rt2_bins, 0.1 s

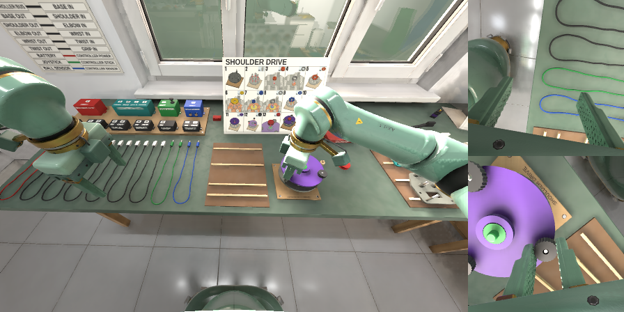R 469 -165 103, -1 0 -100, -86 51 1, 25. L 410 298 172, 0 0 -100, 100 -9 0, 77. Base. Head 0 51. Camera 212 0 494, 63 0 -78, 0 -100 0

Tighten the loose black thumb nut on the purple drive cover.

0 128 128 128 128 128 128 163 128 128 128 128 128 128 77 128 128 128 128 128
